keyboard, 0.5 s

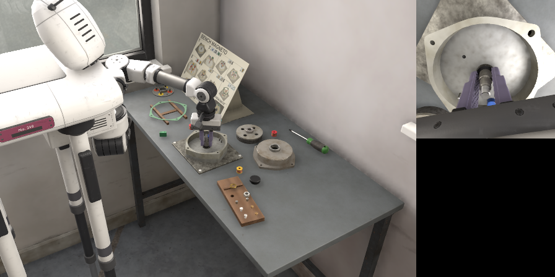R -11 1022 1434, 0 100 0, -99 0 11, 21. Base. Camera 1065, 0 57 82, 100 0 0

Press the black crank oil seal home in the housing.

> a1 r55 w1 x1
